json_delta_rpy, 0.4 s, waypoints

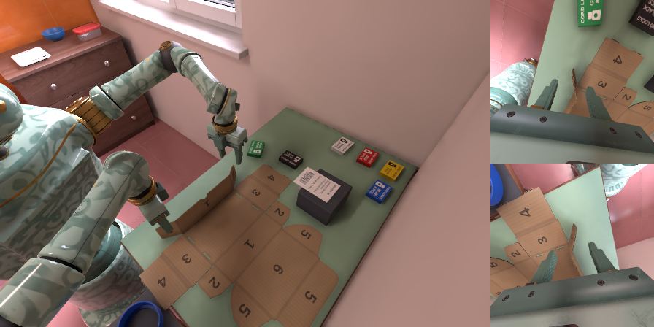R 440 48 104, 2 4 -100, -81 58 0, 61. L 550 299 106, 1 0 -100, 96 -28 1, 53. Base. Camera 775 -197 686, -22 62 -75, 96 27 -6

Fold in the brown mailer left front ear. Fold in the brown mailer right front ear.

{"right": {"position": {"x": -2.3, "y": -0.6, "z": -1.2}, "rotation": {"roll": -0.3, "pitch": 0.5, "yaw": -0.2}}, "left": {"position": {"x": 0.7, "y": 0.1, "z": -0.7}, "rotation": {"roll": 0.3, "pitch": 0.1, "yaw": 0.3}, "grip": 0.51}}
